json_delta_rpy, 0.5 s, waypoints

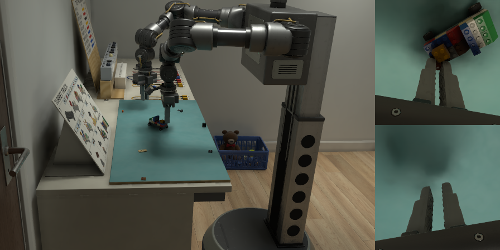R 565 -274 69, 0 0 -100, -83 -56 0, 14. L 475 -11 55, 0 0 -100, 3 -100 0, 7. Base. Camera 609 1610 668, -13 -92 -36, -99 12 4

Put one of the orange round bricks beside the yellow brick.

{"right": {"position": {"x": -0.3, "y": -0.3, "z": 0.0}, "rotation": {"roll": -0.1, "pitch": 0.0, "yaw": 0.2}}, "left": {"position": {"x": 0.0, "y": 0.0, "z": 2.0}, "rotation": {"roll": 0.1, "pitch": 0.0, "yaw": 0.0}, "grip": 0.00}}
